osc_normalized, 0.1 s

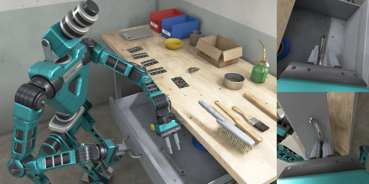R 398 -135 797, 57 71 -41, -31 -28 -91, 11. L 595 -99 829, 40 -36 -84, -67 -74 0, 30. Camera 680 -776 1614, -27 76 -59, 95 32 -2

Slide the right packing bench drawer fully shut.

[0.000, 0.000, 0.000, 0.000, 0.000, 0.000, 0.99, -0.011, 0.001, 0.132, 0.000, 0.000, 0.000, 0.37]
